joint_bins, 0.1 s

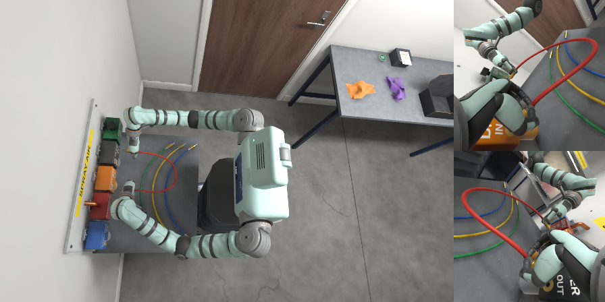R joints 42 23 -5 82 105 -119 -24, 523 -160 147, 12 5 -99, 0 100 5, 1, tips 14 28 90, 16 46 92, 5 38 52. L joints 50 13 -20 78 93 -104 -20, 522 16 149, 12 -5 -99, 0 100 -5, 1, tips 13 -29 90, 15 -47 92, 5 -38 53. Torso joints 330. Base. Camera 335 251 1391, -18 -33 -93, -98 1 19

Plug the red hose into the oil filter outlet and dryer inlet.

129 128 128 127 127 129 127 0 128 128 128 128 128 128 128 128 128 131 129 124 124 129 133 125 2 128 128 128 128 128 128 128 128 128 127 128 128 128
